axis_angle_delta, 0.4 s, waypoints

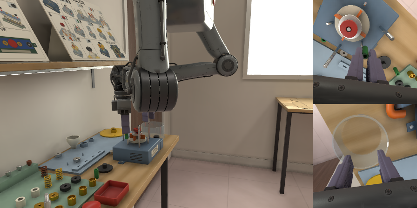R 213 -217 103, 0 0 -100, 17 98 0, 49. L 208 47 122, -2 -1 -100, -42 91 0, 13. Base. Camera -174 819 383, 31 -93 -19, -95 -31 -1

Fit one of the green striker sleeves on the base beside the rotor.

right position: -0.1 0.0 0.0
left position: -0.1 -0.9 0.0; rotation: 0.08 -0.19 0.98 5.3; gripper: 0.0
base: 0.0 0.0 0.0
